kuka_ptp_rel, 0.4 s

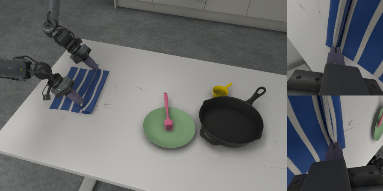R joints 1 26 -93 80 58 -37 -42, 234 -120 36, 67 1 -74, 74 0 67, 2. L joints -6 26 -83 81 56 -32 -48, 232 124 37, 67 0 -74, -74 0 -67, 2. Torso joints 634. Base. Camera 649 -956 952, -11 70 -70, 99 17 2

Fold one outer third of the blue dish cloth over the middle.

R: PTP_REL {A1 0.06, A2 0.08, A3 0.09, A4 0.16, A5 -0.26, A6 -0.19, A7 0.01}
R: GRIP(25.1)
L: PTP_REL {A1 0.01, A2 0.06, A3 0.01, A4 0.03, A5 0.00, A6 0.03, A7 -0.01}
L: GRIP(24.6)
